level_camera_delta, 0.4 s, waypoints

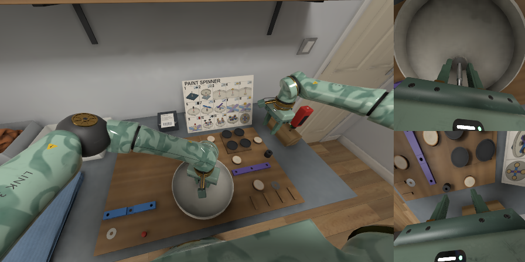R 337 435 428, 0 100 0, -21 0 98, 52. L 25 546 214, 1 100 0, -95 1 32, 35. Base. Head -12 47. Camera 604, 0 73 68, 100 0 0

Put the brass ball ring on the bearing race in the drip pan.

R495501500 L501493500500500500515 B500500500
